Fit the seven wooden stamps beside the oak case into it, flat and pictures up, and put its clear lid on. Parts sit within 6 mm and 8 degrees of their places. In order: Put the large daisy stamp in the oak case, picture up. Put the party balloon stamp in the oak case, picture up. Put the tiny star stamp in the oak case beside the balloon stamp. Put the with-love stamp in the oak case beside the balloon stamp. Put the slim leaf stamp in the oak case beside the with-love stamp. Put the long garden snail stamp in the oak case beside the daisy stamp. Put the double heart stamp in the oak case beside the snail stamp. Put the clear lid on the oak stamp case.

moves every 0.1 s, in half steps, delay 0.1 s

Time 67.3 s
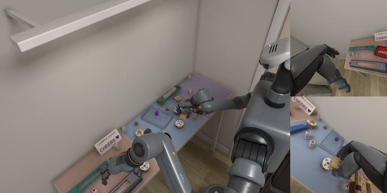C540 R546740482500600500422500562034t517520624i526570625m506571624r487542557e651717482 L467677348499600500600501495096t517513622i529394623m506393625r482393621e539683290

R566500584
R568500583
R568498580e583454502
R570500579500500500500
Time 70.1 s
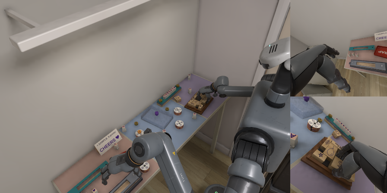C540 R584758526502600502421500562034t517520624i526570625m506571624r487542557e684701475 L467677348499600500600501495096t517513622i529394623m506393625r482393621e539683290

hold
R500500500
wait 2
R500500500t501510498i500494499m500495499r500501500
R500502500t500503500i500498500m500498500
Rt500499500i500501500m500501500r500499500
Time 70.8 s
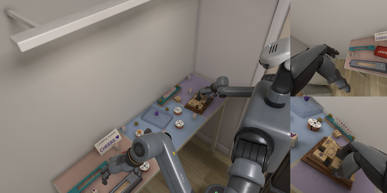C540 R584758526502600502421500561036t517518624i526571625m506571625r487542557e684701475 L467677348499600500600501495096t517513622i529394623m506393625r482393621e539683290

Rt500499500r500499500
R500498500t500499500i500502500m500502500
R500492500t500498500i500503500m500503500
R500476500t500495500i501507500m500506500r500500502
R500462500500498500500t500491500i501511500m500510500r500499505
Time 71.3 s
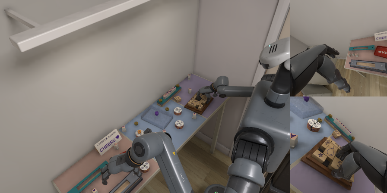C540 R584756526502600502421500562043t516516624i526575625m506575625r487541557e685701475 L467677348499600500600501495096t517513622i529394623m506393625r482393621e539683290

R494452501500488500500t500494500r500499505
R487448505500478500500r500499506
R473450509500472500500r500500505
R458458515498468501500r500500504e479456559
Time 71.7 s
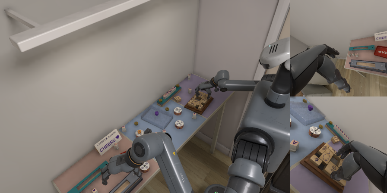C540 R581745527501600502413500550057t516510624i527584625m506583625r487540564e685693482 L467677348499600500600501495096t517513622i529394623m506393625r482393621e539683290

R451468520498466501500
R448480519500464500500
R448488519500464500500
R450492518498466501500
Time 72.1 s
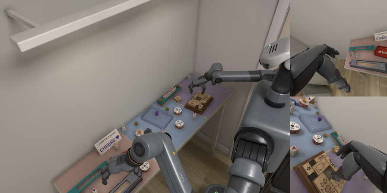C540 R570741531501600502403501524057t516510624i527584625m506583625r487540566e677686495 L467677348499600500600501495096t517513622i529394623m506393625r482393621e540683290

R451494520498466501500i500499500
R451496520498466501500
R450498518500466500500
R450502518500466500500
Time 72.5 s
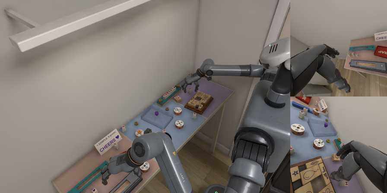C540 R559740535501600501400501498057t516510624i527583625m506583625r487540566e664685503 L467677348499600500600501495096t517513622i529394623m506393625r482393621e540683290

R448504519500464500500
R447506517498464501500
R446512518498466501500
R448522519501466502500
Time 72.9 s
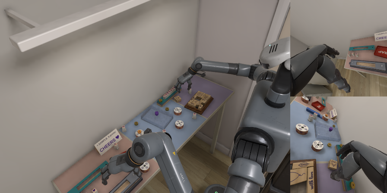C540 R547742539500600500404500471057t516510624i527583625m506583625r487540566e647689507 L467677348499600500600501495096t517513622i529394623m506393625r482393621e539683290

R456534516501466502500
R468544512500470500500
R482548506502482499500
R496542500
